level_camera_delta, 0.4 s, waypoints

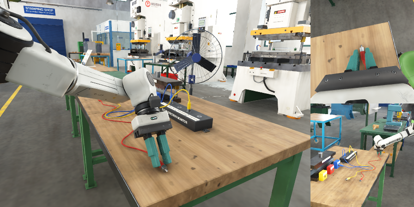R 19 275 424, 28 80 -53, -88 -1 -47, 21. Base. Camera 295, 0 28 96, 100 -1 0

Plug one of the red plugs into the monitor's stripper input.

R500500500500500500479 B500500500
